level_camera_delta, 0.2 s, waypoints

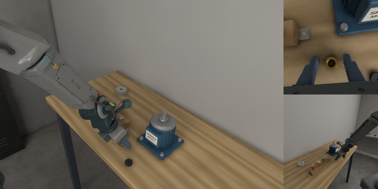R -41 558 532, 34 89 31, 66 1 -75, 47. Base. Camera 1437, 3 55 83, 100 -5 0

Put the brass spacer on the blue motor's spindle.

R500500500500500500453 B500500500
